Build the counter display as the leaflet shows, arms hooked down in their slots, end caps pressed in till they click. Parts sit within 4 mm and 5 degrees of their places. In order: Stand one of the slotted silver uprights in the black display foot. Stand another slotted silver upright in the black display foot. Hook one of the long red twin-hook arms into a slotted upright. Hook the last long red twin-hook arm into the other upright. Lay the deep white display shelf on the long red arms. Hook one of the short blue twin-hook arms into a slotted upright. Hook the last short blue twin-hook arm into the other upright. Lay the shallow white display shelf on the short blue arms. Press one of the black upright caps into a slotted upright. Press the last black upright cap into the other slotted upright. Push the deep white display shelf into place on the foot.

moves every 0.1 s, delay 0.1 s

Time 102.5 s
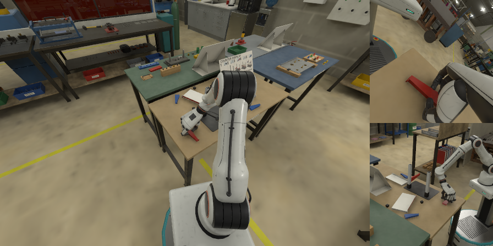C549 R508684389491599512417499445013t524540655i525588656m509561595r486558585l470558576e533550329 E489549

Rm500500496r499501496l500501497
Rm500501497l500501498
Rt501506497i501494497m500502498r499502498
Rt500508497i501493497l500500499
Rm500501499r500502499l500500499
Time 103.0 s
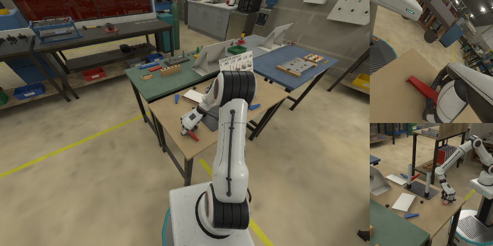C549 R508684389491599511417499445014t524540654i525588656m509563590r486560580l469559573e533550330 E489549

Rt501508498i501493497m500501499r500502499
hold
R500499499
hold
R500498499
R500496499
R501491500501500499500
R502487500503501499500
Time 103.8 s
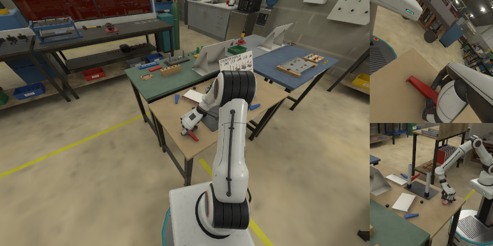C549 R508683389491599512417499445014t525540655i525588656m509564589r486561580l469559572e533549328 E489549

R506485502507501498500t501509497i501492497
R510484504513502496500t501508497i501493497
R514486506519502493500t501509496i502491496
R519488507523502491500t501511496i502490495
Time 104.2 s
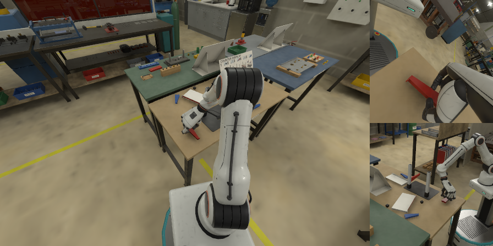C549 R511677391496596526416511448014t525540655i525588657m509564589r486561580l469559572e533541318 E489549

R522490507525502489500t501512496i502488495
R523491508526503487500t501514495i502487494
R522492509525503485500t502516494i503485493
R522491509524503484500
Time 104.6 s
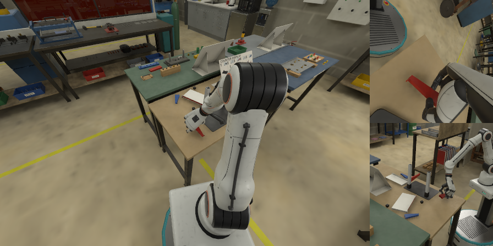C549 R521673397514580559419543461014t525541654i525588656m509564589r486561580l469559572e531532303 E489549

R519492508519502484500t501515494
R517492507515502485500
R516493508513503486500
R519492508512504482500
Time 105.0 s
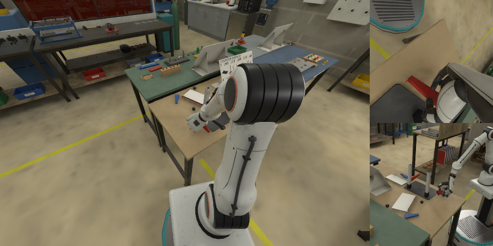C549 R530669403531557576430568478014t524541654i526588656m509564589r486561580l469559572e529530297 E489549

R523491507511506478500i502486494
R520491506508506479500
R517494503503505482500
R515494502502505483500
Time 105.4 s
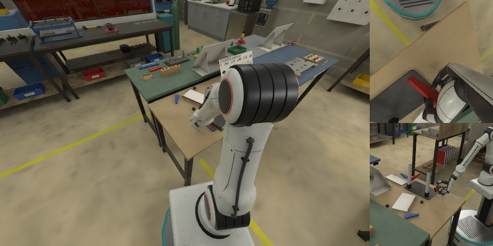C549 R541665406550534579452588492014t524541654i526588656m509564589r486561580l469559572e526531298 E489549

R517493503501506480500
R520489504499508475500t503514495
R520487506497509474500
R514489506496509477500
